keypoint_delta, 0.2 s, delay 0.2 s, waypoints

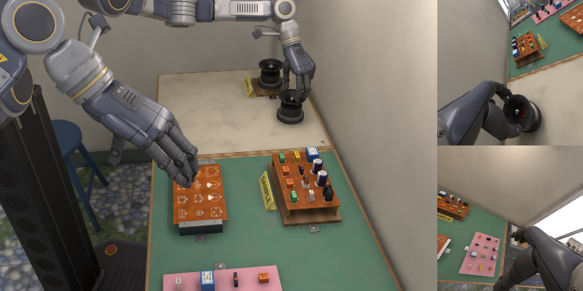R -103 401 452, 0 100 0, 98 0 -21, 96, tips 15 -12 123, 21 106 124, 4 106 125, -13 107 122, -28 104 102. L 215 677 1089, -1 100 0, -45 -1 89, 54, tips 14 -11 124, 24 -81 126, 6 -78 125, -10 -40 66, -21 -39 60. Base. Camera 777, -1 63 77, 100 2 0

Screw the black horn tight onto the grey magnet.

R499500500500500499500499499 L498499501470501455533501541t501497500i499502500m500500500r500500500l500500500 B501500500
